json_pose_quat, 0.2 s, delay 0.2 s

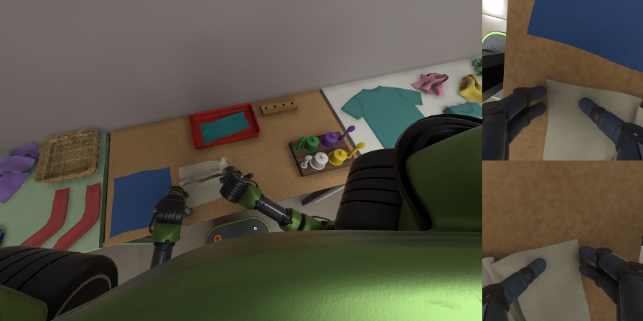R 317 -35 22, -1 0 -100, -100 2 1, 38, tips 0 -28 145, 12 27 146, -12 27 147. L 291 177 22, -1 0 -100, 99 14 -1, 38, tips 0 28 145, 12 -27 147, -12 -27 147. Base. Camera 89 -15 795, 41 -10 -91, -25 -97 0
{"right": {"position": [0.317, -0.035, 0.022], "rotation": [0.002, 0.700, -0.714, -0.003], "gripper": 0.038, "thumb": [0.000, -0.028, 0.145], "index": [0.012, 0.027, 0.146], "middle": [-0.012, 0.027, 0.147]}, "left": {"position": [0.291, 0.177, 0.022], "rotation": [0.001, -0.656, -0.755, 0.004], "gripper": 0.038, "thumb": [0.000, 0.028, 0.145], "index": [0.012, -0.027, 0.147], "middle": [-0.012, -0.027, 0.147]}, "base": [0.000, 0.000, 0.000]}

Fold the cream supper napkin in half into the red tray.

{"right": {"position": [0.317, -0.035, 0.019], "thumb": [0.000, -0.029, 0.145], "index": [0.012, 0.027, 0.147], "middle": [-0.012, 0.027, 0.146]}, "left": {"position": [0.291, 0.177, 0.018], "rotation": [0.001, -0.655, -0.756, 0.004], "thumb": [0.000, 0.028, 0.146], "index": [0.012, -0.026, 0.147]}}
